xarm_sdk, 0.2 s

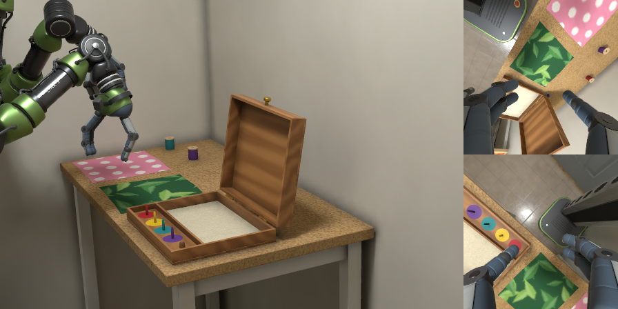R 275 -222 186, -24 -8 -97, -73 67 13, 69, tips 0 -44 146, 12 42 146, -12 42 146. L 354 -35 288, 28 -10 -96, 84 51 19, 70, tips 0 44 146, 12 -43 147, -12 -43 147. Base. Camera -207 -1910 674, 41 87 -28, 90 -44 -4
right.set_servo_cartesian([275.0, -222.3, 185.7, 172.5, -12.5, -131.1])
right.set_gripper_position(465)
right.move_thumb(0.0, -43.8, 145.6)
right.move_index(11.5, 42.3, 146.5)
right.move_middle(-11.5, 42.3, 146.5)
left.set_servo_cartesian([354.4, -34.6, 288.0, 168.8, 12.9, 118.9])
left.set_gripper_position(471)
left.move_thumb(0.0, 44.0, 145.6)
left.move_index(11.5, -43.1, 146.5)
left.move_middle(-11.5, -43.1, 146.5)
base.move(0.0, 0.0, 0.0)

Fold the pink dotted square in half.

right.set_servo_cartesian([292.6, -222.4, 185.3, 172.5, -11.8, -129.6])
right.move_thumb(0.0, -43.6, 145.6)
right.move_index(11.5, 42.6, 146.5)
right.move_middle(-11.5, 42.6, 146.5)
left.set_servo_cartesian([367.7, -33.9, 286.7, 169.2, 12.6, 118.6])
left.set_gripper_position(474)
left.move_thumb(0.0, 44.3, 144.9)
left.move_index(11.5, -43.2, 146.4)
left.move_middle(-11.5, -43.2, 146.4)
